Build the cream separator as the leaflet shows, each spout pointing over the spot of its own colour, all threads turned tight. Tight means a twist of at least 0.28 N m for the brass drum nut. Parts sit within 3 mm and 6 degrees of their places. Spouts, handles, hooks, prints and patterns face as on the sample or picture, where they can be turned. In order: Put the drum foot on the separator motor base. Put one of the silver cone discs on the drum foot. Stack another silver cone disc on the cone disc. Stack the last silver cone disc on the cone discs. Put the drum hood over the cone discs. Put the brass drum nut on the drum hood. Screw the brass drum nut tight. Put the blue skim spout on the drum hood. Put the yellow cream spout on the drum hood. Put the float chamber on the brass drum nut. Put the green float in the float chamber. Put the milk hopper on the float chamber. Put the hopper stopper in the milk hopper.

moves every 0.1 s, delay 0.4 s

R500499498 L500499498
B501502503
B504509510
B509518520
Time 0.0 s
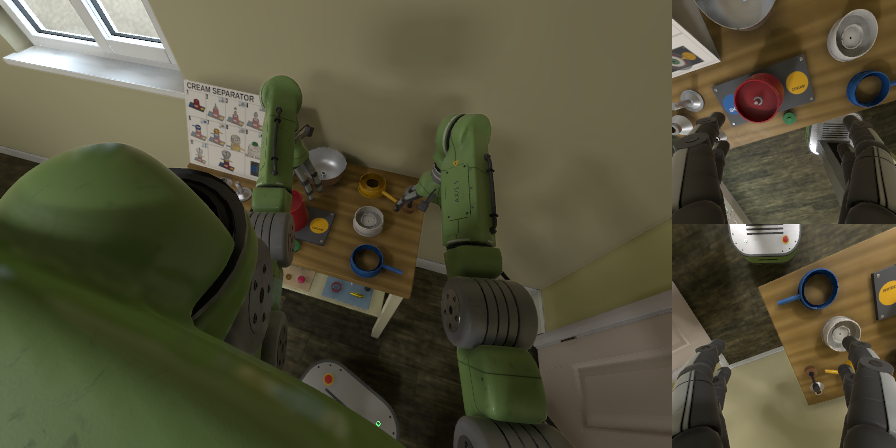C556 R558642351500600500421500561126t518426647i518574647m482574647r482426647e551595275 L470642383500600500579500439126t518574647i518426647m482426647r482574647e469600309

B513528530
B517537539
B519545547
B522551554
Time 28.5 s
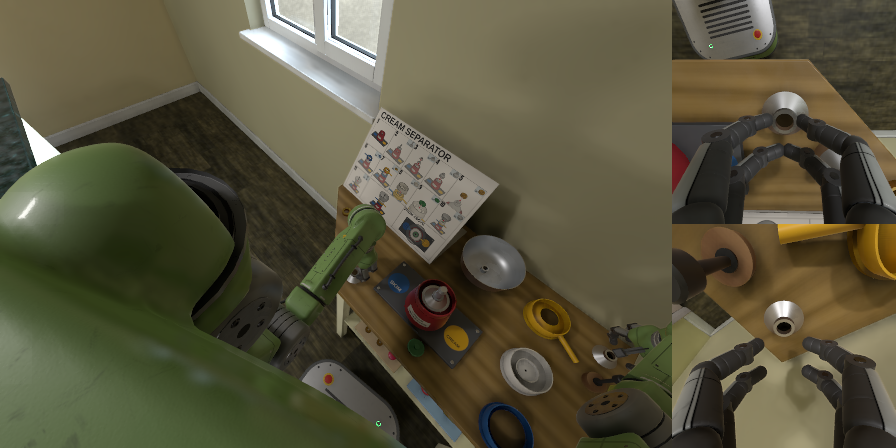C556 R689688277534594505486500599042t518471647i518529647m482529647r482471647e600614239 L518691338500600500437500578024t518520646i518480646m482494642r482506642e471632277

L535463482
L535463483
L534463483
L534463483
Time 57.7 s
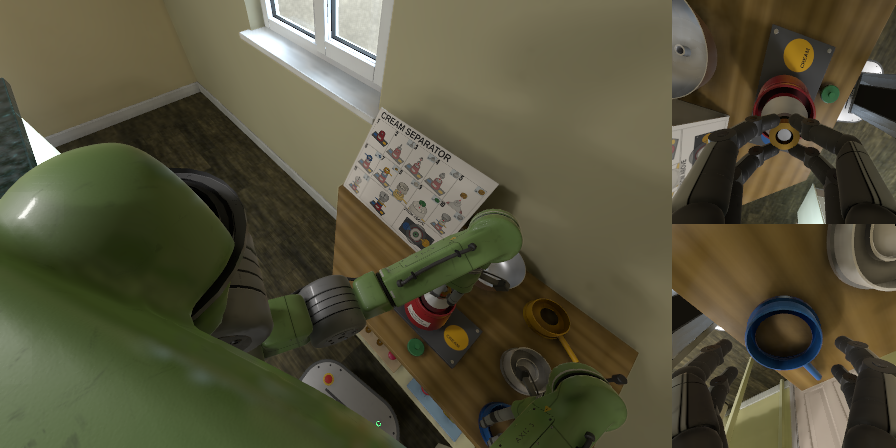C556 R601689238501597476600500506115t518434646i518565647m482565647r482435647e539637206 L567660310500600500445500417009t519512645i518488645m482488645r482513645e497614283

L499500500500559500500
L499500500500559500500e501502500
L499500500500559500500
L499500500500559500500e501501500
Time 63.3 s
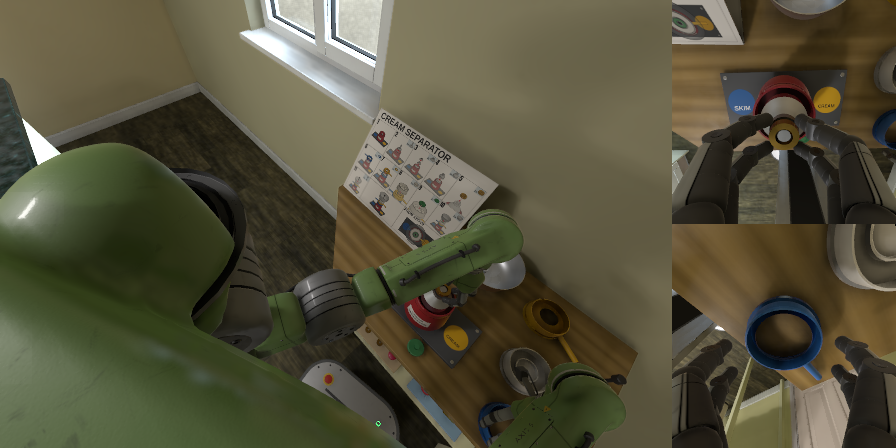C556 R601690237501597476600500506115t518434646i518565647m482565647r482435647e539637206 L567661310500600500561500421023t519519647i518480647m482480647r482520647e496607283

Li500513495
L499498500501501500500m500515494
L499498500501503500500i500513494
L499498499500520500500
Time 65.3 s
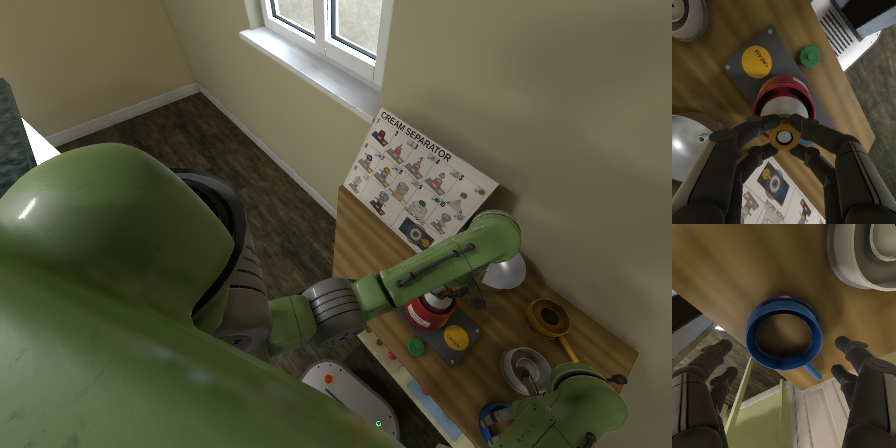C556 R601689237501597476600500506115t518434646i518565647m482565647r482435647e539636206 L567660310500600500400500502007t519512645i518488645m482487645r482514646e498617283

L499499500500558500500
L498499499500559500500e502501500
L499499499500559500500e501499500
L499499500500559500500e501498500
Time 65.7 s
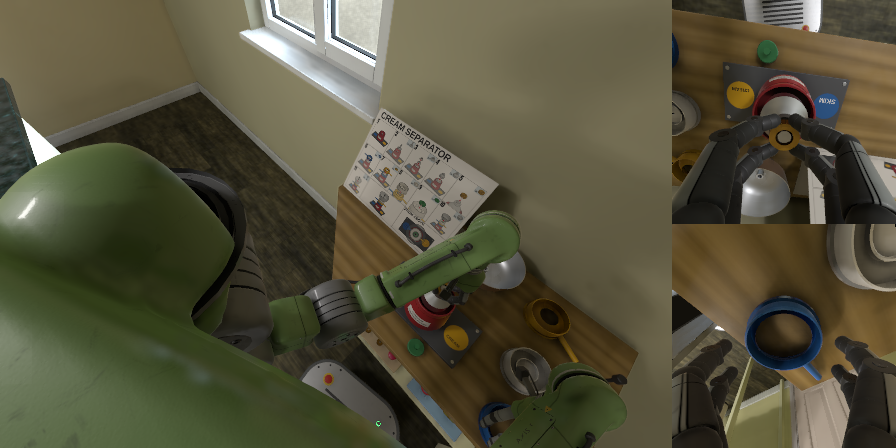C556 R601690237501597476600500506115t518434646i518565647m482565647r482435647e539636206 L567661310500600500434500575007t519512645i518488645m482487645r482514646e498620283

L499498500500559500500e501499500
L499498500500559500500e501499500
Re501503501 L499498499500559500500
L499498499500559500500e501501500
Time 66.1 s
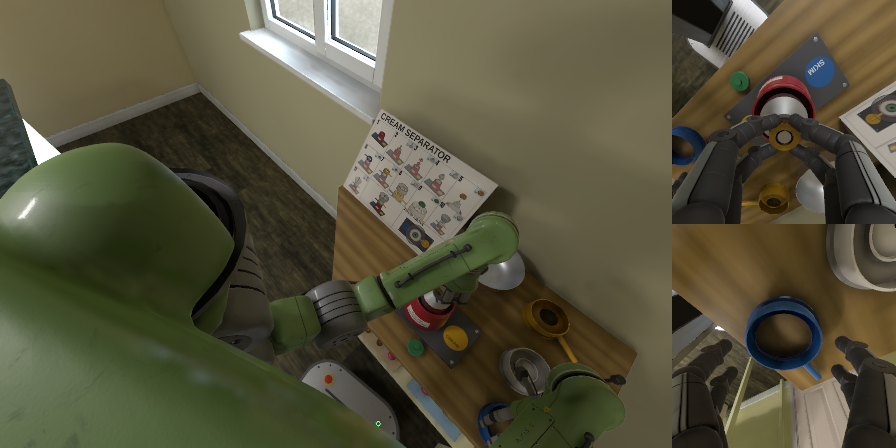C556 R601690238501597476600500506115t518434646i518565647m482565647r482435647e539636206 L567662310500600500511500599007t519512645i518488645m482487645r482514646e498621283

L499499500500559500500e500498500
L499499500500559500500
L498499500500559500500
L499499500500559499500
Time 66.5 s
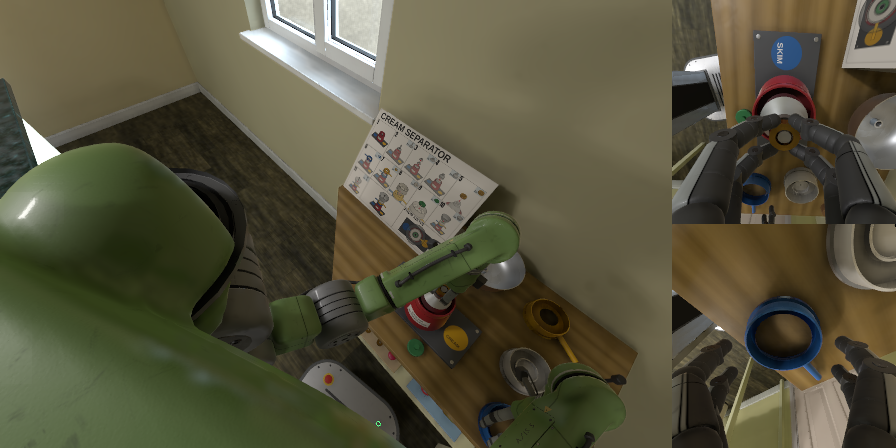C556 R601689237501597476600500506115t518434646i518565647m482565647r482435647e539635206 L567661310500600500581500559007t519512645i518488645m482487645r482514646e498620283

L499499500500557499500i500519491m500521490
L499498500500540500500t499492496i500514494m500516493r500483493
Lt499502499i500501499m500503498r500497498
L499498499500501500500t499511501i500490501m500491500r500508500
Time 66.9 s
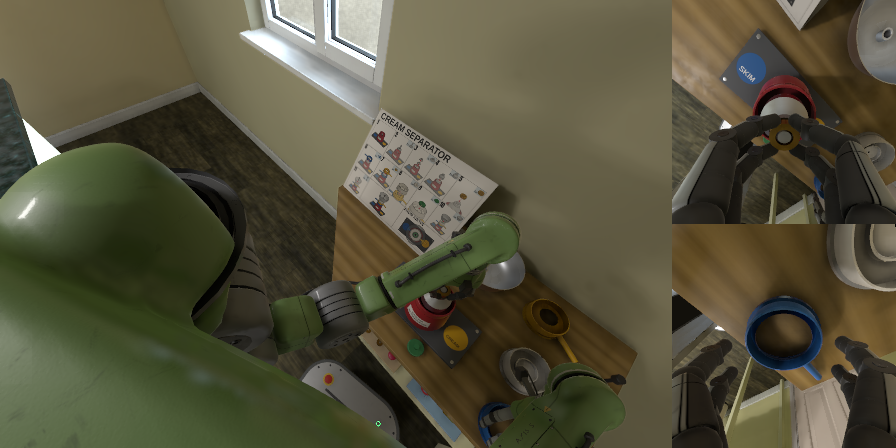C556 R601690237501597476600500506115t518434646i518565647m482565647r482435647e539636206 L567662310499600500599501490007t519512645i518489645m482487645r482514646e499622284

L499499499500495500500t499512501i500487501m500489501r500510500
L499499499501479500500t500511502i500487502m500489502r500511501
L499500500501459500500t500504501i500493501m500494501r500506501
L499500500500445499500i500498500m500498500
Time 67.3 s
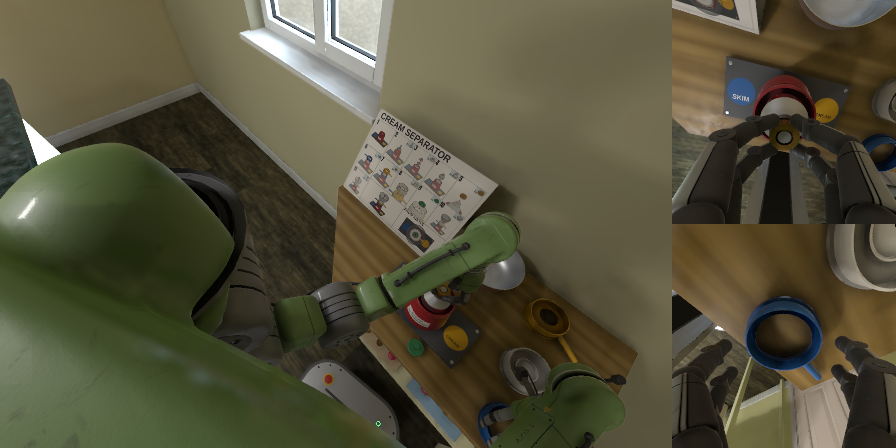C556 R601690237501597476600500506115t518434646i518565647m482565647r482435647e539636206 L567662310499600500579500439009t519513645i518488645m482486646r482514646e499624284

L498500500500442499500t500499500
L498499499500441500500i500501500r500499500
L499499499500441500500
L499499500500441500500
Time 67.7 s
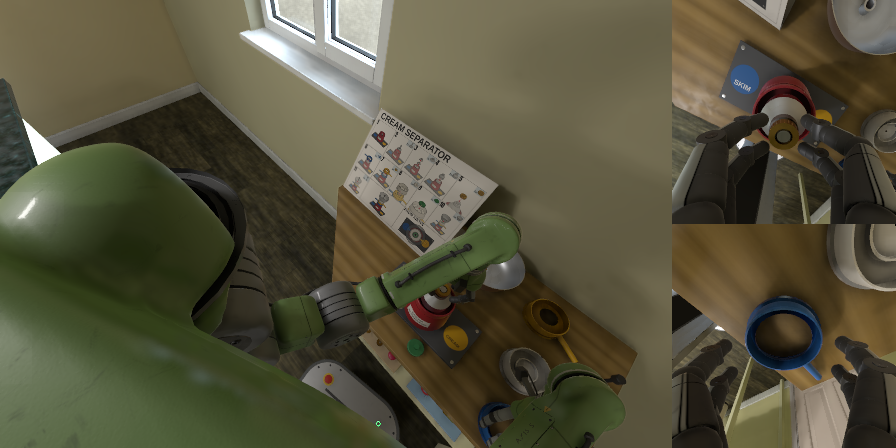C556 R601690237501597476600500506115t518434646i518565647m482565647r482435647e539636206 L567661310499600500593501464035t518526647i518475647m482475647r482525646e499623284

L499499500500442500500
L499500500500442500500
L499500499501442500500
L499500499501441500500
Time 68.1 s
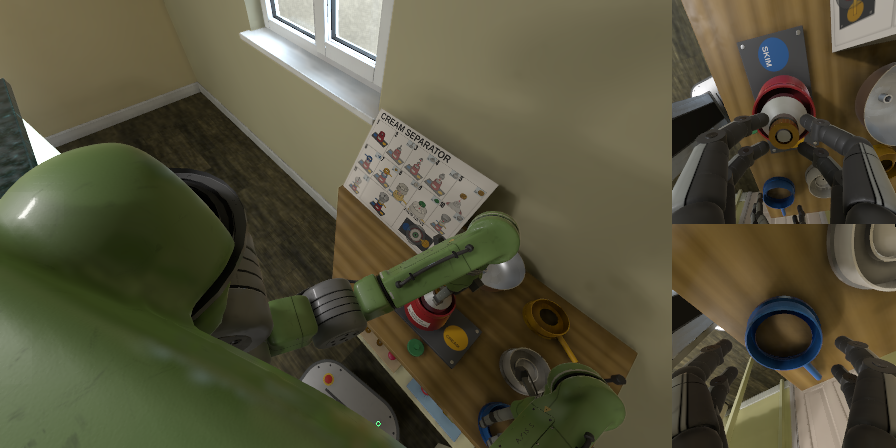C556 R601690237501597476600500506115t518434646i518565647m482565647r482435647e539636206 L567661310500600500584500554033t518525647i518475647m482475646r482525647e498618283

L499499500500441500500e499494500
L499499500500442500500
L499499500500442500500
L499499499500442499500
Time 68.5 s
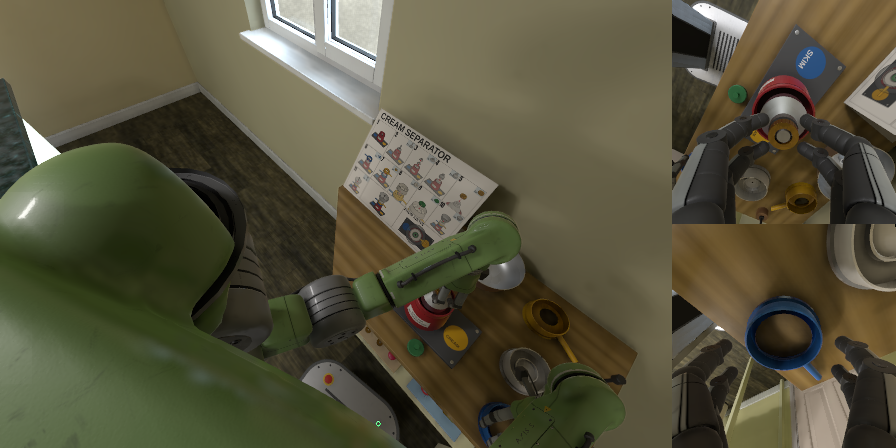C556 R601690237501597476600500506115t518434646i518565647m482565647r482435647e539636206 L567662310500600500528500596033t518525647i518476647m482475646r482524647e497614283

L499499499500441499500
L499499500500441500500e499495500
L499500500500441500500e501500500
L499499500500442500500e500501500
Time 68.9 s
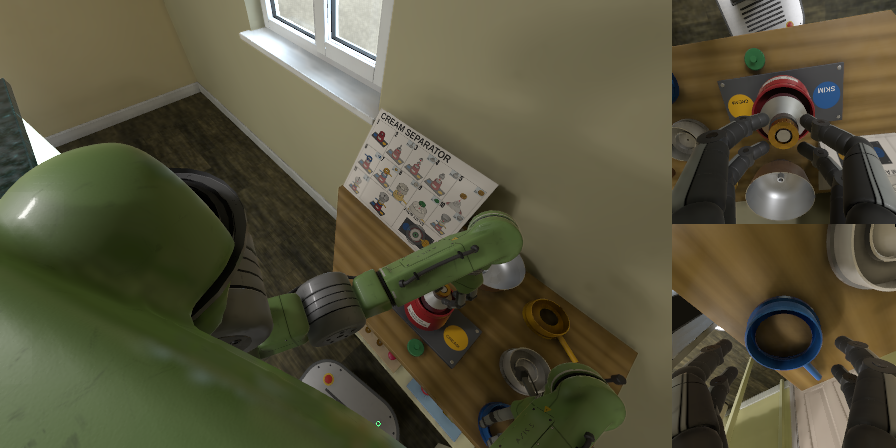C556 R601690237501597476600500506115t518434646i518565647m482565647r482435647e539636206 L567661310499600500448499586033t518525647i518476647m482475646r482524647e496611283

L499499499500441500500e500500500
L499499500500441500500
L499500500501441500500e500500500
L498499500501441500500e500501500
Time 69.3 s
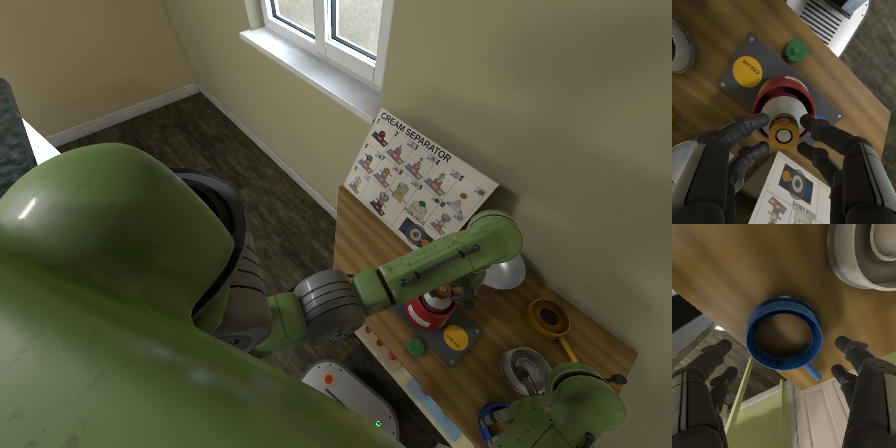C556 R601689238501597476600500506115t518434646i518565647m482565647r482435647e539636206 L567661310500600500400500509033t518525647i518476647m482475646r482524647e496608283

L499499499500442499500e500503500
L499499499500442499500e500499500
L499500499500441500500e500500500
L499499500500441500500e501500500
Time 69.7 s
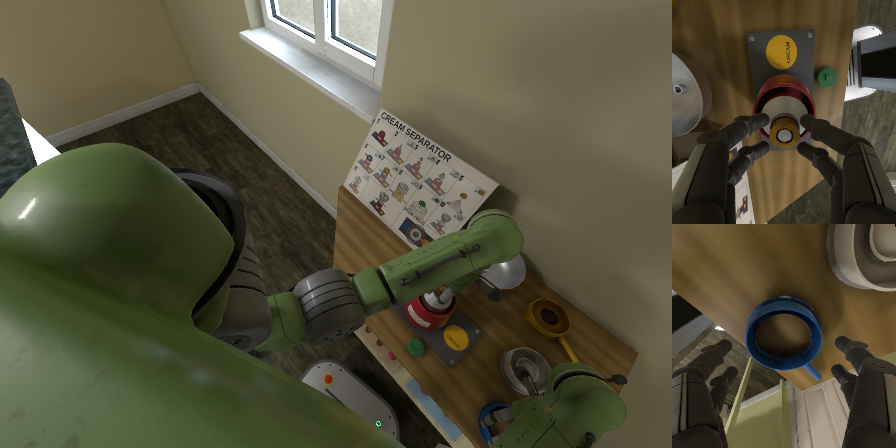C556 R601689237501597476600500506115t518434646i518565647m482565647r482435647e539635206 L567661310499600500426500433033t518525647i518476647m482475646r482524647e496607283

L499500500500441500500t500498500i500502500m500501500r500498500e500501500
L499500500501441500500t500492500i500507500m500507500r500493500
Re500499500 L499500499501443500500t500488500i500512500m500511500r500488500e500498500
L499499499500460500500t500489500i500511500m500512500r500489500
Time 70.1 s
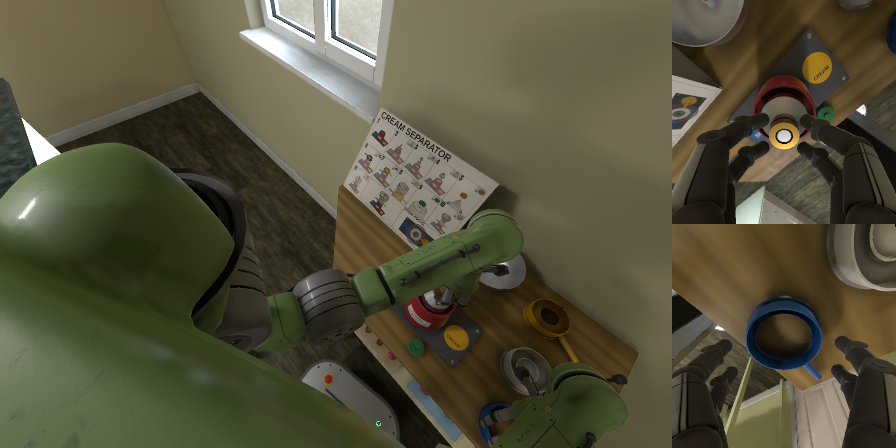C556 R601689237501597476600500506115t518434646i518565647m482565647r482435647e539636206 L567660310500600500499500400033t518525647i518476647m482475646r482524647e496607282

L499499499500482500500t500494500i500505500m500505500r500495500
L499499500t500498499m500501499
Lt500493497i500510496m500508497r500490496
Lt500487494i500519491m500518492r500481491
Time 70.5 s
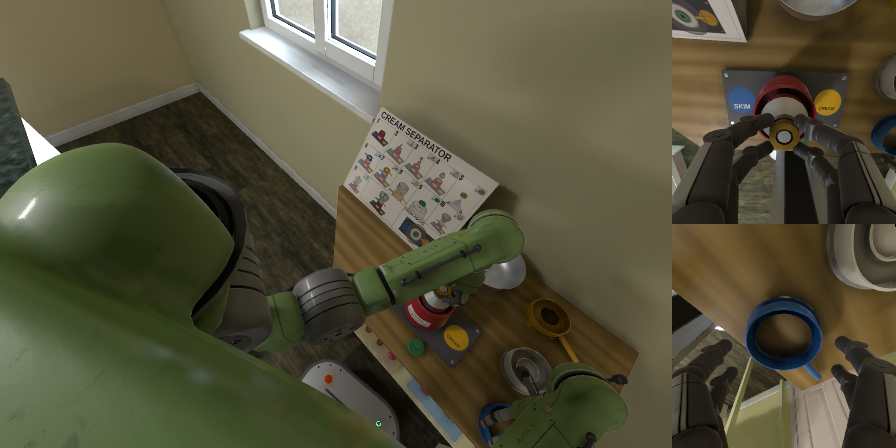C556 R601689238501597476600500506115t518434646i518565647m482565647r482435647e539635206 L567660310500600500571501430017t518516647i518483647m482482647r482517647e496606282

L499499500500501499500t500482491i500526487m500525488r500474487
L499499500500503499500t500483492r500476488
L499498500500520500500
L499498499500542500500m500521490
L499498499500555500500t499486493
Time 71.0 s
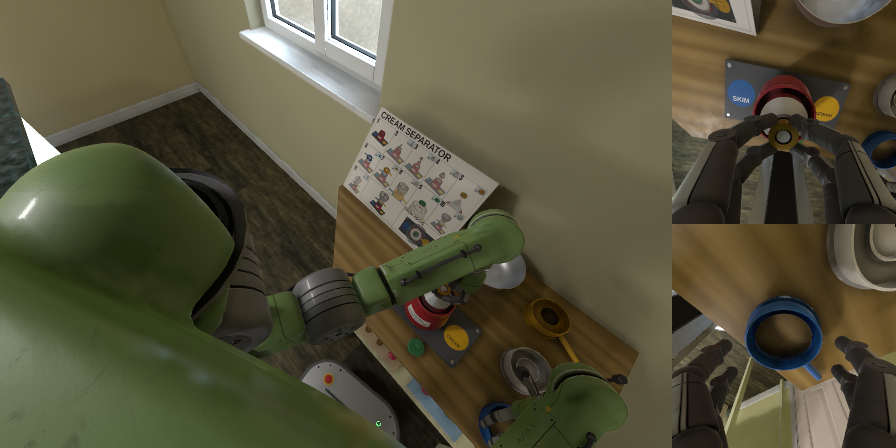C556 R601689238501597476600500506115t518434646i518565647m482565647r482435647e539635206 L567660310499600500576501435011t518513647i518486647m482485646r482514646e496606282

L499499500500559500500
L499499500500559500500
L499498500500559500500
L499498500500559500500
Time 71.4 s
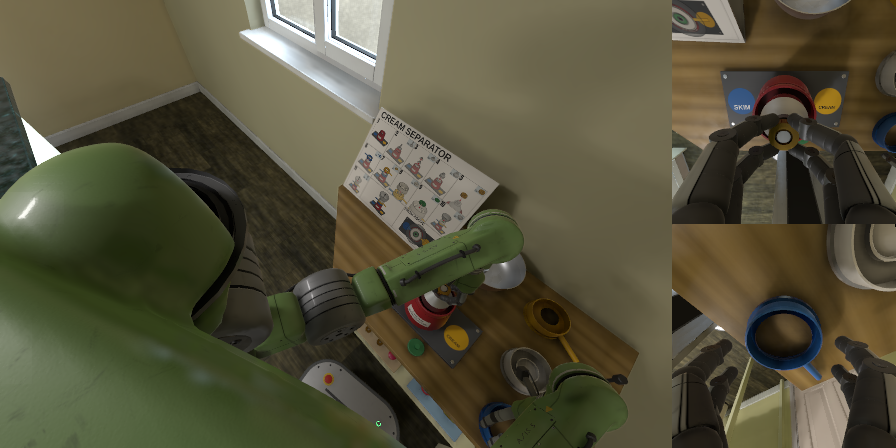C556 R601689237501597476600500506115t518434646i518565647m482565647r482435647e539635206 L567661310500600500555500417008t519511646i518487646m482488645r482513646e496607282

L499498500500559500500
L499499500500559500500
L499499500500559500500
L499499500500559500500
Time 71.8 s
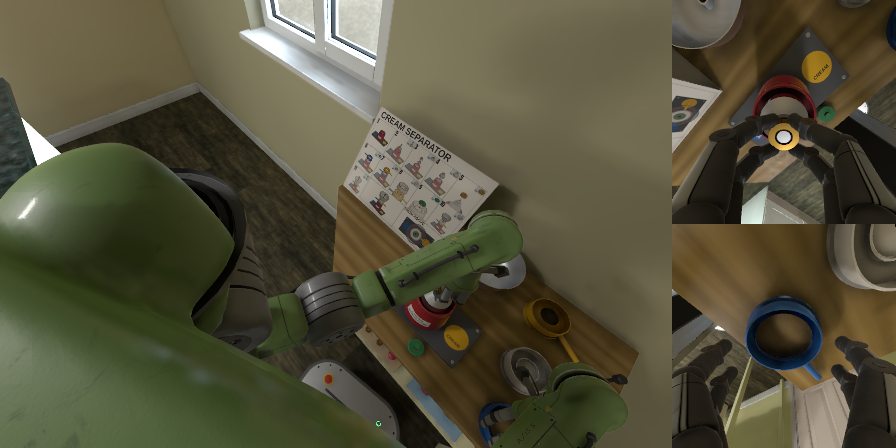C556 R601689237501597476600500506115t518434646i518565647m482565647r482435647e539635206 L567661310500600500486500401008t519511646i518487646m482488645r482513646e496611283

L499499500500559500500
L499499500500559501500
L499499500500559501500
L499499500500559500500
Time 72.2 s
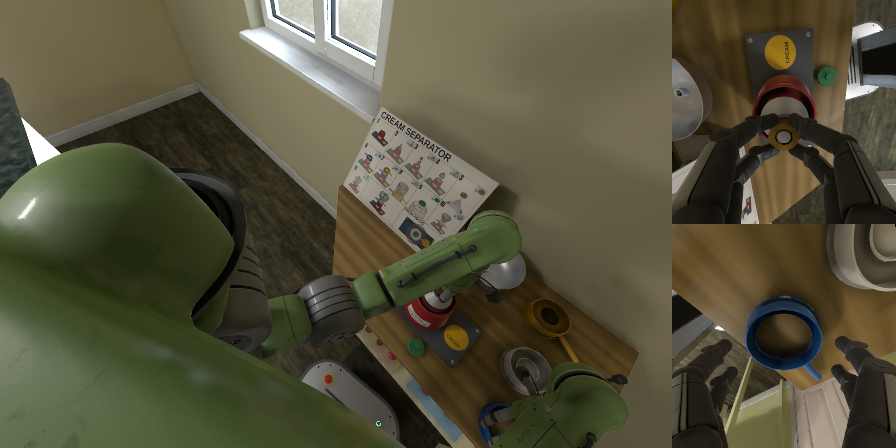C556 R601689238501597476600500506115t518434646i518565647m482565647r482435647e539635206 L567661310500600500412500452008t520511646i518487646m482488645r482513646e497614283

L499499500500559500500i501523489m501519491r501476488
L499499500500559500500
L499499500500559500500e500501500
L499499500500559500500
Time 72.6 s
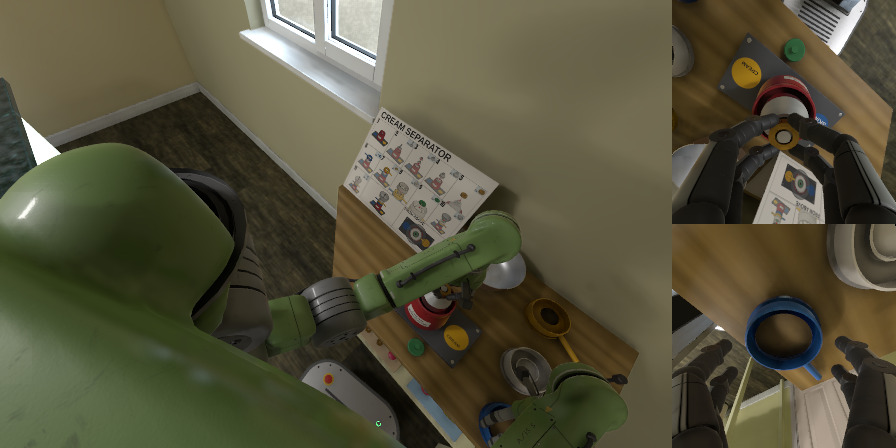C556 R601689238501597476600500506115t518434646i518565647m482565647r482435647e539635206 L567661310500600500403500523008t520511646i518487646m482488645r482513646e498617283

L499499500500559500500i501523488m501520490r501476488e500500500
L499499500500559500500t498486493i501524488m501520490r501476488
L499499500500559500500i501524488m501520490r501476488e501501500
Re501504501 L499499500500559500500i501524488m501520490r501476488e499498499
